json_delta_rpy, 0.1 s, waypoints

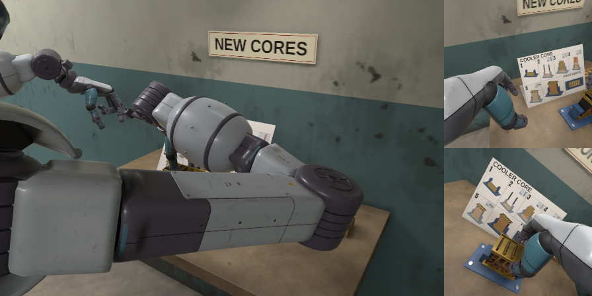R 644 6 180, 1 0 -100, 100 1 1, 51, tips 22 21 153, 29 93 155, 6 93 154. L 658 339 265, 0 -42 -91, -100 0 -1, 37, tips 21 -18 153, 22 -98 155, 9 -54 92. Base. Camera -35 -603 612, 76 53 -38, 57 -82 -1

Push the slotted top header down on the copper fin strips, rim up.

{"right": {"position": {"x": 0.0, "y": -0.2, "z": -2.8}, "rotation": {"roll": 0.0, "pitch": 0.1, "yaw": -0.5}, "grip": 0.31, "thumb": {"thumb_x": 0.7, "thumb_y": 13.5, "thumb_z": -1.8}, "index": {"index_x": -0.1, "index_y": -9.2, "index_z": -1.3}, "middle": {"middle_x": 0.1, "middle_y": -4.6, "middle_z": -1.0}}, "left": {"position": {"x": 0.5, "y": 0.2, "z": 0.5}, "rotation": {"roll": 0.2, "pitch": -0.1, "yaw": 0.1}, "grip": 0.32, "thumb": {"thumb_x": 0.1, "thumb_y": 0.3, "thumb_z": 0.0}, "index": {"index_x": 0.0, "index_y": -0.2, "index_z": 0.0}, "middle": {"middle_x": 0.0, "middle_y": 0.0, "middle_z": 0.1}}, "base": {"forward": -0.7, "left": 0.4, "turn_left": 0.0}}
